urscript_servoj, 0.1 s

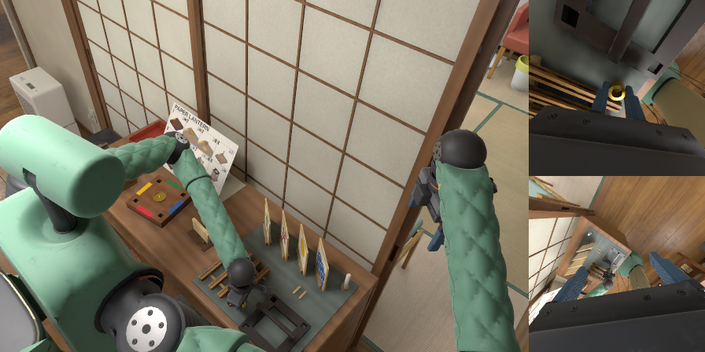R joints 111 74 -82 112 -74 113 -97, 618 -481 680, 0 0 -100, -67 -75 0, 110. L joints 67 18 -113 117 55 -75 33, 437 -96 44, 0 0 -100, -97 -26 0, 27. Torso joints 850. Camera -52 -600 1392, 53 46 -71, 69 -73 4
servoj([1.9330, 1.2896, -1.4380, 1.9508, -1.2852, 1.9690, -1.6874]) # right
rq_move(0) # right
servoj([1.1684, 0.3061, -1.9686, 2.0354, 0.9677, -1.3146, 0.5819]) # left
rq_move(193) # left
set_torso([0.850])

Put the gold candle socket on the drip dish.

servoj([1.9346, 1.2884, -1.4371, 1.9500, -1.2839, 1.9711, -1.6866]) # right
servoj([1.1956, 0.3281, -1.9462, 2.0832, 0.9958, -1.3411, 0.6467]) # left
rq_move(255) # left
set_torso([0.848])
